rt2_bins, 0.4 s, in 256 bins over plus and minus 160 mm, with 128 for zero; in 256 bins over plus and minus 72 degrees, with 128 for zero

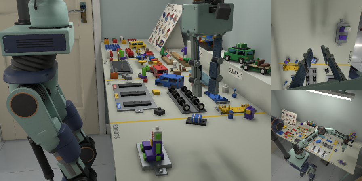R 430 -491 140, 1 -6 -100, -96 -27 0, 33. Base. Camera 183 -1118 349, 13 94 -32, 99 -14 -1

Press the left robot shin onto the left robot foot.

0 205 174 119 123 127 152 194 128 128 128
